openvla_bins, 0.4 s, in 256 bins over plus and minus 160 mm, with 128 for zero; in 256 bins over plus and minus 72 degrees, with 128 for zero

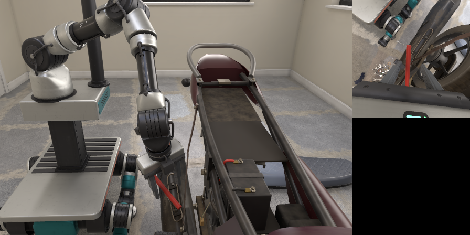R -28 218 849, 10 74 66, 84 -42 34, 68. Camera 1145, 0 -90 -43

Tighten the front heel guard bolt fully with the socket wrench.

125 120 114 128 128 128 135
